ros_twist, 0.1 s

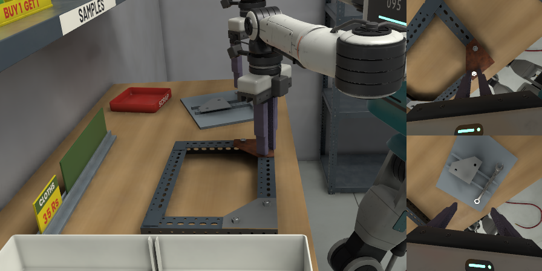R 347 -304 109, 0 0 -100, -89 -46 0, 102. L 410 -12 50, 0 0 -100, -78 -62 0, 19. Base. Camera 677 832 478, -14 -90 -41, -98 19 -7

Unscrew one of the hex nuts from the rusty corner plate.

right_twist: {linear: {x: 0.000, y: 0.000, z: 0.000}, angular: {x: 0.00, y: 0.00, z: 0.00}}
right_gripper: {position: 0.102}
left_twist: {linear: {x: 0.000, y: 0.000, z: 0.000}, angular: {x: 0.00, y: 0.00, z: 0.04}}
left_gripper: {position: 0.000}
cmd_vel: {linear: {x: 0.000, y: 0.000}, angular: {z: 0.00}}
